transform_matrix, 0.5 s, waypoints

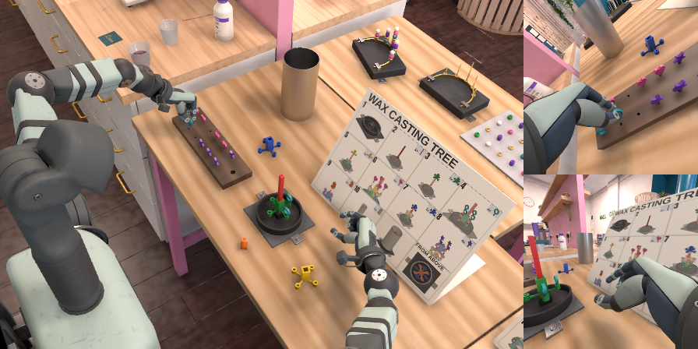R 618 25 76, -16 84 -52, 86 38 34, 17, tips 13 19 105, 13 59 105, 5 37 62, -8 34 56. L 491 527 59, 4 -20 -98, -99 -15 -1, 0, tips 13 -36 104, 15 -44 106, 5 -37 60, -8 -34 54. Base. Camera 65 -477 1093, 36 54 -76, 84 -54 1
right matrix: -0.482 0.861 -0.163 0.618 0.390 0.377 0.840 0.025 0.784 0.341 -0.518 0.076; gripper: 0.017; thumb: 0.013 0.019 0.105; index: 0.013 0.059 0.105; middle: 0.005 0.037 0.062; ring: -0.008 0.034 0.056
left matrix: 0.142 -0.989 0.042 0.491 -0.968 -0.147 -0.203 0.527 0.207 -0.012 -0.978 0.059; gripper: 0.000; thumb: 0.013 -0.036 0.104; index: 0.015 -0.044 0.106; middle: 0.005 -0.037 0.060; ring: -0.008 -0.034 0.054
base: 0.000 0.000 0.000

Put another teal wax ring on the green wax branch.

right matrix: -0.482 0.861 -0.163 0.618 0.390 0.377 0.840 0.025 0.785 0.341 -0.517 0.076; index: 0.012 0.059 0.105
left matrix: 0.144 -0.989 0.030 0.507 -0.968 -0.147 -0.204 0.422 0.207 0.001 -0.978 0.079; thumb: 0.013 -0.044 0.102; index: 0.016 -0.035 0.103; middle: 0.005 -0.037 0.055; ring: -0.008 -0.034 0.050
